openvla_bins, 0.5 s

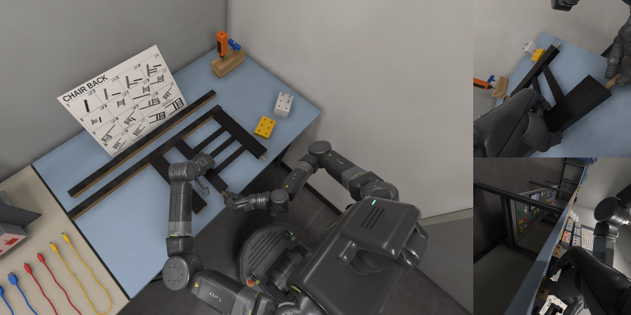R -40 160 933, -69 -42 59, -68 64 -35, 0, tips 15 37 125, 16 55 126, 6 44 67, -10 41 60, -21 40 54. L -135 55 975, -19 30 94, -71 61 -34, 24, tips 14 -20 124, 14 -73 125, 6 -45 63, -10 -43 56, -22 -42 51. Base. Camera 930, 7 -42 -90

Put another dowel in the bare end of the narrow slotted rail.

130 130 127 128 129 135 0 128 128 128 128 128 128 128 128 128 128 128 128 128 128 128 128 128 128 128 128 128 23 128 128 128 128 128 128 128 128 128 128 128 128 128 128 128 128 128 128
